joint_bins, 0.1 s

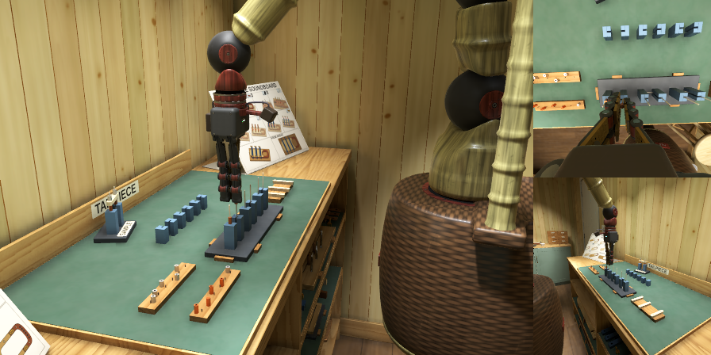R joints -27 5 32 101 0 41 18, 472 229 133, 0 0 -100, 16 -99 0, 6. Torso joints 267. Camera 16 1031 444, 41 -87 -29, -90 -43 0

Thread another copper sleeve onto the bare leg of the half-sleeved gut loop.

128 128 129 128 128 127 128 0 128
